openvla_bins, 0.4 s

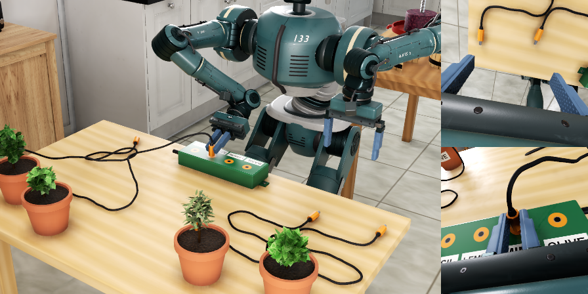R -22 2 1760, -51 69 -52, -83 -25 49, 16. L 310 1 1444, -2 90 44, -83 -26 50, 110. Base. Camera 1613, 1 -90 -44

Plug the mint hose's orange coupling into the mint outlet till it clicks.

128 133 130 130 129 127 0 128 128 128 128 128 128 255 128 128 128
